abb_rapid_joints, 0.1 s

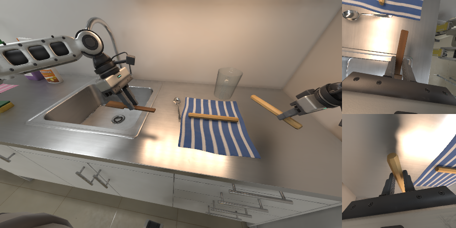R joints 115 58 -123 85 -73 56 -9, 554 -337 976, 35 19 -92, -49 87 -1, 22. L joints 107 66 -99 104 117 -80 -53, 425 242 1023, 0 -40 -91, -100 0 0, 19. Torso joints 396. Base. Camera 122 20 1277, 73 18 -66, 24 -97 0
T_ROB_R: MoveAbsJ [114.8,58.2,-122.8,85.2,-72.9,56.5,-8.7], vmax, fine, tool0;
T_ROB_R: g_MoveTo 22.1;
T_ROB_L: MoveAbsJ [107.3,65.8,-99.3,103.7,117.2,-79.9,-53.1], vmax, fine, tool0;
T_ROB_L: g_MoveTo 18.7;
Set_torso [395.9];
Set_base [0.0,0.0,0.0];

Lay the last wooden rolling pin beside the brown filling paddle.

T_ROB_R: MoveAbsJ [114.9,57.8,-122.0,89.1,-70.5,56.7,-14.9], vmax, fine, tool0;
T_ROB_R: g_MoveTo 12.2;
T_ROB_L: MoveAbsJ [107.4,65.7,-99.3,103.7,117.2,-80.0,-53.0], vmax, fine, tool0;
T_ROB_L: g_MoveTo 0.0;
